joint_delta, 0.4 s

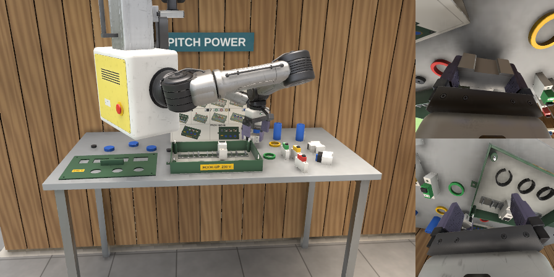R joints 103 30 -119 107 94 -63 -13, 494 -112 161, 3 4 -100, -100 6 -3, 94. L joints 81 7 -109 51 96 -69 -109, 652 65 53, 0 0 -100, 46 -89 0, 80. Torso joints 367. Base. Camera -517 -1106 614, 57 75 -33, 80 -60 0

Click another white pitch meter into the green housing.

R435528595661198563999466 L532596555650603450570490 T499
